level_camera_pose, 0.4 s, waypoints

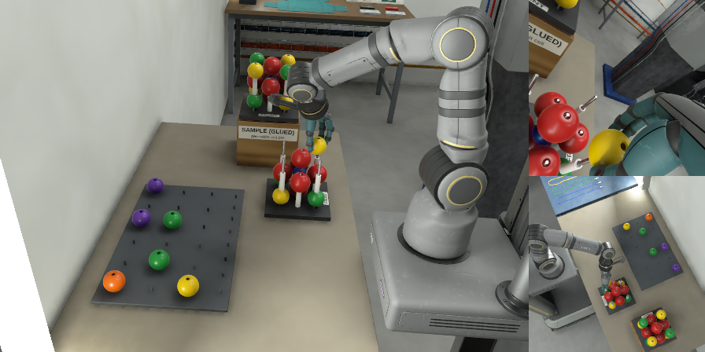R 149 543 1031, 0 100 -1, 61 1 79, 37, tips 13 15 105, 18 64 105, 3 65 105. Base. Camera 747, 2 53 85, 100 -4 0
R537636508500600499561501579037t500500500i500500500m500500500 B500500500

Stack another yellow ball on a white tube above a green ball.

R541638509500600500561500579022t501517497i499490498m500495499
